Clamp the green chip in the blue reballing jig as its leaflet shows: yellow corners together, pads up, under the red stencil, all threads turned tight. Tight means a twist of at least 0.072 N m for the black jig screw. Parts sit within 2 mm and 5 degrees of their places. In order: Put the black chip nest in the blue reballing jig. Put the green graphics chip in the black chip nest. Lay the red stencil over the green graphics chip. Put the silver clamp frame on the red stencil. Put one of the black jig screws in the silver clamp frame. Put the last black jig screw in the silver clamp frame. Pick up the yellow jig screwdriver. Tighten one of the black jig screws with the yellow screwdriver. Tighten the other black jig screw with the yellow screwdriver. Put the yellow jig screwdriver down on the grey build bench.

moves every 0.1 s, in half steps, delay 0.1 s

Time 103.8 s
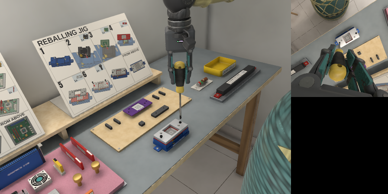C532 R518586418500600500400500496031e629535466

R500500500501398502500
R500500500500398500500
R500500500502398499500
R499500498503398501500e487536514
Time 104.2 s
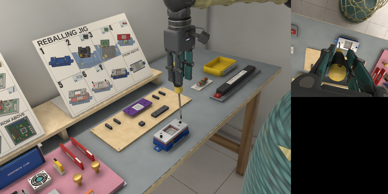C532 R518586418500600499433499426031e626543470

R500500500501398502500
R500500500500396500500
R492494492502410499500
R471480478502444499500
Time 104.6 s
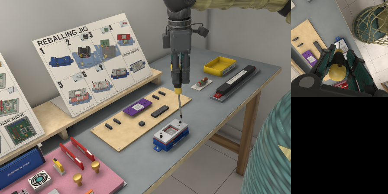C532 R518586418500600499505499400031e624551473

R451472462500470500500e429486497
R434484448500476500500
R432504447500478500500
R445524458501482502500
